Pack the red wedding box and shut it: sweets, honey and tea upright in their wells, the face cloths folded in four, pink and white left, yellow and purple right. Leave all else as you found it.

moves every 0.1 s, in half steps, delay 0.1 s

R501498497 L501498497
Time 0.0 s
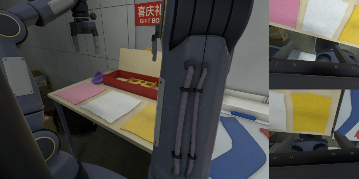C525 R535530376500600500591500458110e524497302 L445526415500600500591500458110e412500352

L495500494500502500500
R499500498 L484504485500508500500
L468508473500516500500
L452512462500524500500
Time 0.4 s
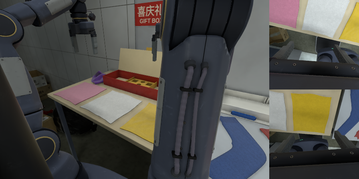C525 R535530376500600500591500458110e524497302 L442528413500600500588500452110e409499348

L440514455500530500500
L436516450500532500500
L435518448500532500500
L434518447500534500500
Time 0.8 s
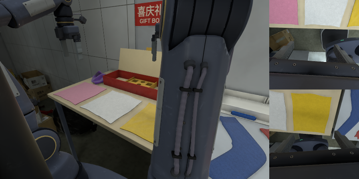C525 R535530376500600500591500458110e524497302 L428532402500600500574500433110e399499334

L434518447500534500500
L432518447500534500500
L433516449500532500500
L439516453500530500500
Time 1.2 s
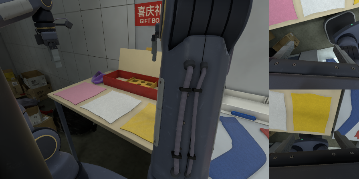C525 R535530376500600500591500458110e524497303 L413536391501600500555500416110e393501319

L454512462501524502500
L467508471501518502500
L481504482498510501500
hold
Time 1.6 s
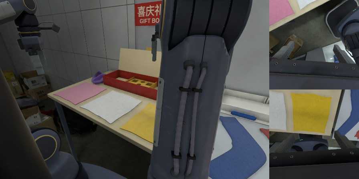C525 R535530376500600500591500458110e524497303 L406538385500600500543500410110e390503312

L499500498500500500500
hold
hold
L501498497 B502503500
B506512500
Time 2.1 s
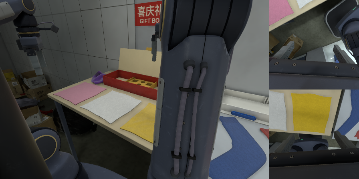C525 R535530376500600500591500458110e524497303 L406538385500600500543500409110e390503313

B513524500
B519535500
B524543501
B527550501
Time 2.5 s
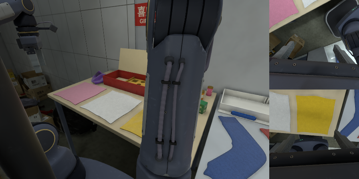C525 R527530386500600500591500458110e515497316 L398538396500600500543500410110e380503325

B529553501
B530554500
B528552500
B526548500
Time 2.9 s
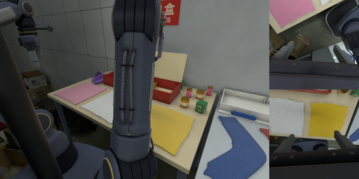C525 R513531405500600500591500458110e503497332 L384538414500600500543500410110e368503341

B523542501
B518532501
B512521500
B505509500
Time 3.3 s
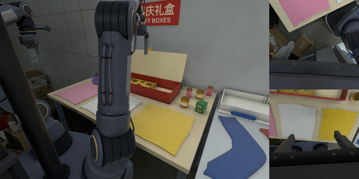C525 R499531423500600500591499458110e489497350 L370539432501600500543499410110e355503359

hold
hold
hold
hold
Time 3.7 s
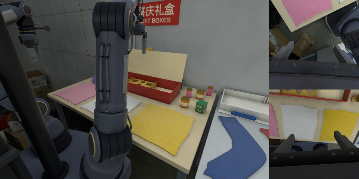C525 R499530424500600500591500458110e489497350 L370538432500600500543500410110e354503359

hold
hold
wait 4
R501498497 L501496497
R501496497
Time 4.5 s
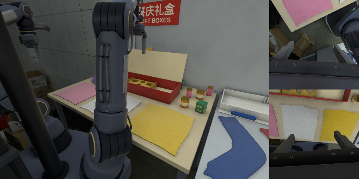C525 R499530424500600500591500458110e489497351 L370538433500600500543500410110e354503360

R499494498 L501494497
R499494498e500492500 L499494498e500492500
R501492497e499488498 L499492498e500488500
R501490497e499488498 L501492497e499490498
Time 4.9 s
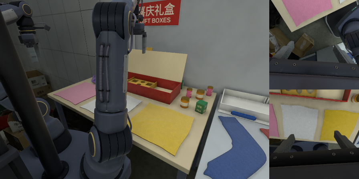C525 R499529424500600500591500458110e489495351 L370537433500600500543500410110e354501360

R501492497e500492500 L501492497e500492500
R501490497e500492500 L501490497e500492500
R501490497e500490500 L501488497e500490500
R499490498e500490500 L501488497e500490500
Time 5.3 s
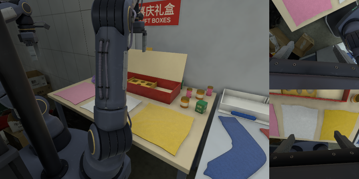C525 R499527424500600500591500458110e489493351 L370536433500600500543500410110e354499360

R499490498e500492500 L499490498e500490500
R501492497e502492499 L499492498e500492500
R501492497e500494500 L501492497e500494500
R501492497e500494500 L501492497e500494500
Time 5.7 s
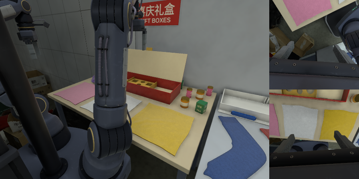C525 R499526424500600500591500459110e489492351 L370534433500600500543500410110e354498360

hold
R501496497 L499496498
hold
hold
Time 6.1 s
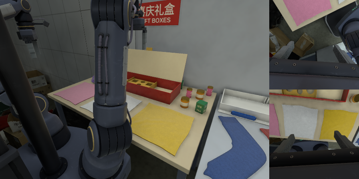C525 R499525424500600500591500458110e489491351 L370533433500600500543500410110e354497360

L501498497
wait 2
R513506501502502499500
R530516504504502498492
R554530508505504498500
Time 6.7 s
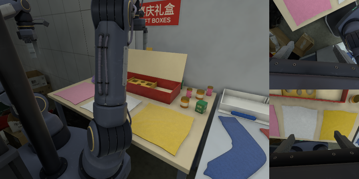C525 R502527425501600501591500458110e490491350 L370533433500600500543500410110e354497360

R574540513506506495485
R585548514508508494500
R591550516510508493486
R591548516510508493500
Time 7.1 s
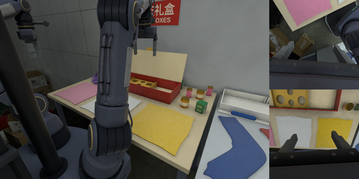C525 R519537429505600506588499453088e494492351 L370533433500600500543500410110e354497360

R591548516509508496493
R593552517511508495500
R593552517510508493493
R592550518510508493500
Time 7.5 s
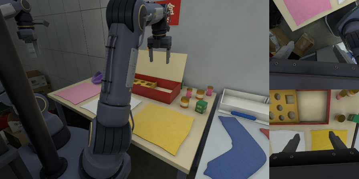C525 R539548433509599513585499448074e499494355 L370533433500600500543500410110e354497360

R590548519510508493494
R592550518510508493500
R591550516510508493493
R591548516510508493500
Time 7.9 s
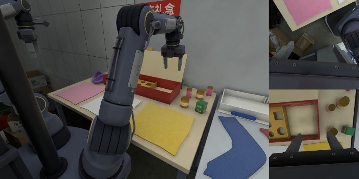C525 R559559437514597518582499443061e506499363 L370533433500600500543500410110e354497360

R589548517510508493493
R590550519510508493500
R587550518510508493497e538538540
R572552513508506494500e531534534
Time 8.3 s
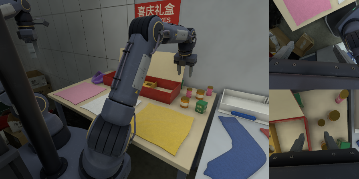C525 R579571441520595524578499438051e514506370 L370533433500600500543500410110e354497360

R553554511507504497500
R530558508
R512556503502502499500
R502542499
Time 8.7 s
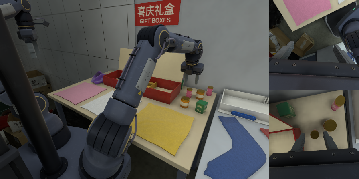C525 R586582443521594526577500436051e518511374 L370533433500600500543500410110e354497360

R499528498
R499512498
hold
hold
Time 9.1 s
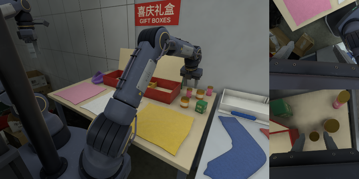C525 R587587443522594526577500436051e519512376 L370533433500600500543500410110e354497360

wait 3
R499496498
hold
hold
R499498498
hold
hold
R499504498
R499512498
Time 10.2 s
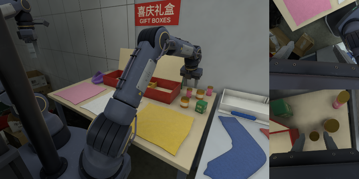C525 R587587443522594526577500436051e519512375 L370533433500600500543500410110e354497360

R499520498
R499526498
R500530500
R500530500
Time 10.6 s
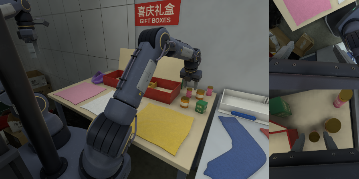C525 R587591443522594526577500436051e519513376 L370533433500600500543500410110e354497360

R500522500
R499514498
hold
hold
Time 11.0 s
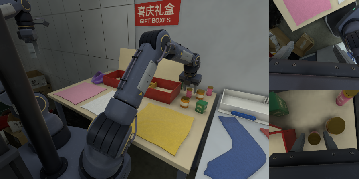C525 R587596443522594526577500436051e520515377 L370533433500600500543500410110e354497360

hold
R499498498500500500492
hold
hold
R499498498500500500492
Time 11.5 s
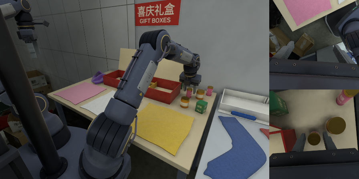C525 R587596443522594526577500436043e520515377 L370533433500600500543500410110e354497360

R499500498500500500492
R499500498502500499492
R499498498502500499492
R499498498500500500492
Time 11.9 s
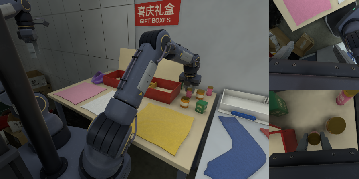C525 R587597443522594527577500436031e520514377 L370533433500600500543500410110e354497360

hold
R501498497500500500492
hold
hold
